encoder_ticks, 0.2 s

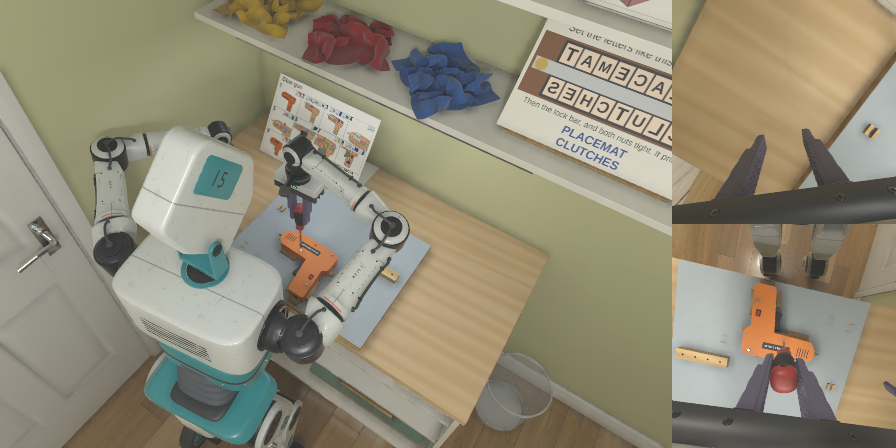R joints 104 18 -83 92 104 -101 -98, 430 -35 233, -1 0 -100, 10 100 0, 32. L joints 99 46 -105 88 -83 82 -107, 515 270 92, 0 0 -100, 53 -85 0, 55. Torso joints 375. Base. Camera -336 -453 1342, 56 22 -79, 42 -91 4
3227,2248,1102,3092,3229,904,930,32,3176,2571,854,3053,1099,2979,835,55,375,0,0,2048

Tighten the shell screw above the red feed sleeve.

3224,2252,1102,3095,3228,907,926,22,3176,2571,854,3054,1099,2978,835,55,375,0,0,2048
